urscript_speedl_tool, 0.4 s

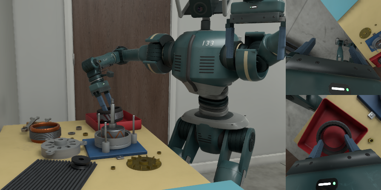R -154 291 1381, 40 91 -13, -30 -1 -95, 69. L 265 25 749, 0 100 0, -78 0 62, 110. Base. Camera 381, 0 17 99, 100 -1 0

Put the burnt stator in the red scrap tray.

speedl(in_tool([-0.028, 0.000, 0.060, 0.00, 0.00, 0.00]), a=5) # right
rq_move(66) # right
speedl(in_tool([0.000, 0.000, 0.000, 0.00, 0.00, 0.00]), a=5) # left
rq_move(0) # left
set_base([0.000, 0.000, 0.000])
